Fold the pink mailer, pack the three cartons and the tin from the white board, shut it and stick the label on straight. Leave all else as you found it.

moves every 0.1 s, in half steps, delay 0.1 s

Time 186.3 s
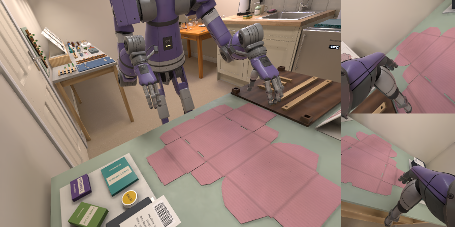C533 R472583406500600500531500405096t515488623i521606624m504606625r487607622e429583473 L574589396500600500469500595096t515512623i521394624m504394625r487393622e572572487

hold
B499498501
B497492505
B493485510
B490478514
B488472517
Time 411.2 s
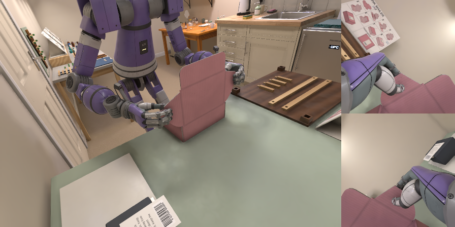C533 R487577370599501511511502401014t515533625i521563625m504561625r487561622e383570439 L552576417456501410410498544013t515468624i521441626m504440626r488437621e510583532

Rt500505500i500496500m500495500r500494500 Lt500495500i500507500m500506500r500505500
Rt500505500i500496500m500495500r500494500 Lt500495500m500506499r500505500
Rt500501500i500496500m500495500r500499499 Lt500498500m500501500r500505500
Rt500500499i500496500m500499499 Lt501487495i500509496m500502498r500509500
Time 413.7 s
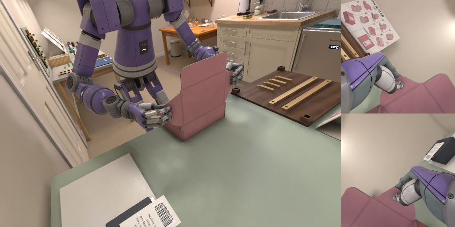C533 R487577370599501511511502401000t516540624i523553625m504553625r488555621e383570439 L552576417457501410410499543000t515463624i519450625m504450624r487450622e530575541

hold
hold
hold
hold
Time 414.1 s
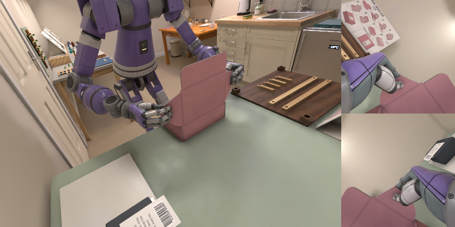C533 R487577370599501511511502401000t516540624i523553625m504553625r488555621e383570439 L552576417457501410410498543000t515463624i519450625m504450624r487450622e531574542

Le508496503
hold
hold
Lt503471486i501515493m501507496r502507496
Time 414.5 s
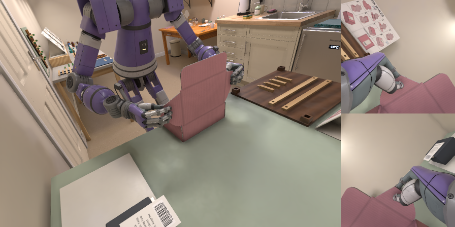C533 R487577370599501511511502401000t516540624i523553625m504553625r488555621e383570439 L552576417457501410410498543000t515463624i519450625m504450624r487450622e532574542

hold
Ri497483492m501490495r500497499 Le508496503
Le510496502
L501500502e508496503
R499500503500502500500 L499500503e506496504
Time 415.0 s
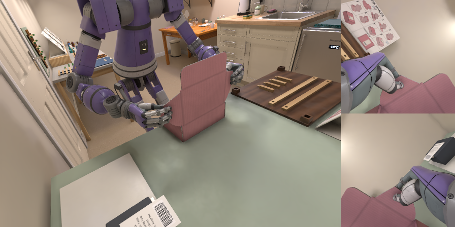C533 R487577370599501511511502401000t515540624i522553625m503553625r487555621e383570439 L552576416457501410410498543000t515463624i517451625m505450624r487450622e532574542

R498500505500504500500 L497500503500498500500e500500504
R497500508502506499500 L498500505500496500500e492504506
R496500510502506499500 L496500506501494502500e487506505
R494500511500506500500 L494500507501494502500e487506505
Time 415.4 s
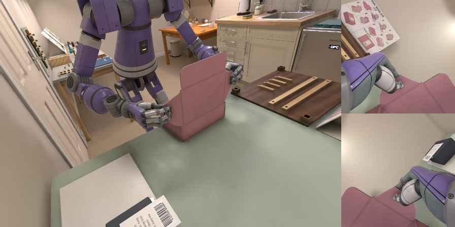C533 R487577371600501509509502400000t515540624i522553625m503553625r487555621e382570440 L552576417458501409409499542000t515463624i517451625m505450624r487450622e532574542

R496500510500508500500r501496498 L493500505
R496498512500508500500 L493500505500496500500
R496500512500508500500 L492500506500494500500
R497500514500508500500 L490500506501492502500
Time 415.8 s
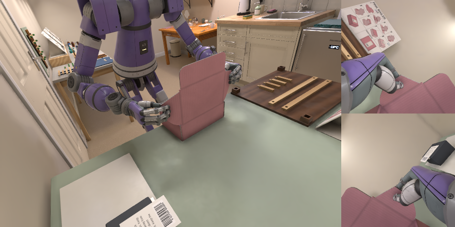C533 R486577373600501504504502400000t515540624i522553625m503553625r488554621e381571444 L551576418461501408408499539000t515462624i517450625m505450624r487450622e530575544

R499500518500508500500 L485500506501492502500t502471487i502516493m500507496
R501500523500512500500 L480500508501488502500
R503500529500514500500 L473500509498486501500i501515494
R507500534502514499500 L468500507498484501500i499512495
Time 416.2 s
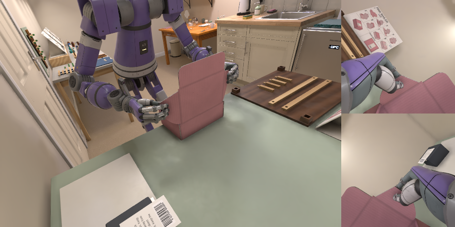C533 R485577376600502497497501400000t516541623i522553625m503553625r488554621e381572449 L549576420467502406406498533000t515462624i521450625m505450624r488450622e523577545

R510500535502514499500 L467500503500484500500
R514500533500516500500t503526488m501490495r500498500 L467500499500484500500t501470486i497509496r501505497
R517502532500516500500 L468502496500484500500i499511495r501504498
R520502528500514500500e537522547 L466502492501486502500i499513494e426514479
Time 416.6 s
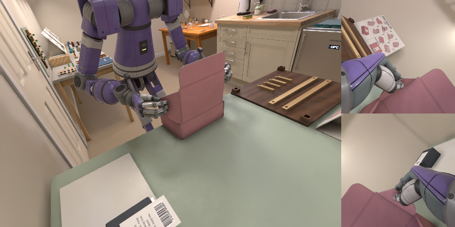C533 R485576381599502485485501401000t516540624i522553625m503552624r488553620e382575457 L544576421478502402402499522000t515463624i520450626m505450623r488452621e509582544

R524502527500514500500e541522548 L465502489499486503500e425510475
R528502525502514499500t503529486i498485493 L465502484498486501500
R532502526502512499500 L466502481500488500500t502472487i501516493m500509496
R536502524501510497500 L470502480499494503500t504471486i501519491m500508497r500504498
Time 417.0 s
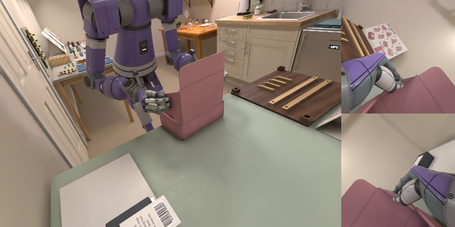C533 R488576385596502472472501404000t515539624i522552624m503554624r488552620e390578467 L539576421491502400400500509000t515462624i518448626m505448624r488450622e492584539

R534502520501506497500i498485493m502490497r500498499e537512521 L477502481499500503500
R530500516e516506502 L481502484499504503500
Re503502492
L483500485
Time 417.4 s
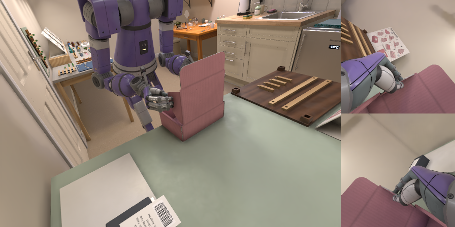C533 R490576387593503462462500407001t516540624i521554625m504557626r488554621e397581473 L537576420498503400400500502001t515462624i521447626m505446625r487448622e483584535

hold
R517500510500486496500t501517493i499490496m500493497r500498500 L485500485497512503500t502483494i499512496m500506498r501503499
R514500507500480496500t500502500i500499500m500499500r500499500 L488500486497516503500t500498500i500501500m500501500r500501500
R510500504500476496500t500499500i500501500m500501500r500501500 L488500488497520503500t500501500i500499500m500499500r500499500
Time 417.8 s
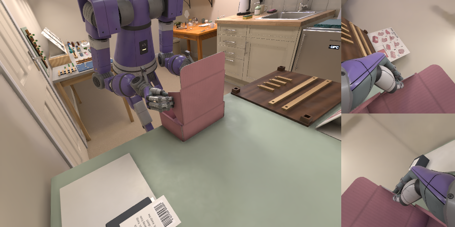C533 R491576387593503463463501407002t516540624i521555625m504557626r487554621e397581473 L537576420498503400400499502002t516463624i521447626m505446625r487448622e483584535

R506500500501476497500t500500499i500501500r500501499 L494500490497520503500t500500499i500499499m500499499r500499499
R502500495501478497500t500501498i500501499m500500499r500502499 L500500494496518502500t500498498i500496500m500499499r500498499
R499500492501480497500t500501499i500501499m500501499r500502500 L503500497496516502500t500498499i500497500m500499500
R496500491501484497500t500495500i500507500m500506499r500508500 L506500498498514501500t499503499i500489498m500492500r500489500
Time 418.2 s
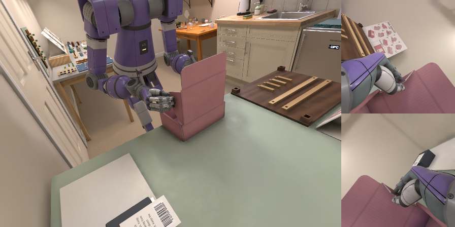C533 R491576388597501476476501403010t516535625i521558626m504561627r487556621e390579466 L537576419488501401401498512010t516469625i521445627m505443625r487446622e492584538

R496500491502488499500t499487500i499514500m500512499r501509500 L508498499500512500500t499511499i500482496m499490499r500484500
R495500489500492500500t499482500i499518499m500515499r501514500 L511498500500510500500t499517499i500477495m499483500r501481500
R495500489500492500500t499482500i499523498m500515500r500516501 L513500499500508500500t500518500i499474495m499483501r501488500
R494500490500492500500t500487500i500514500m500511500r500514501 L511500500500508500500i500486501m499485501r501486500
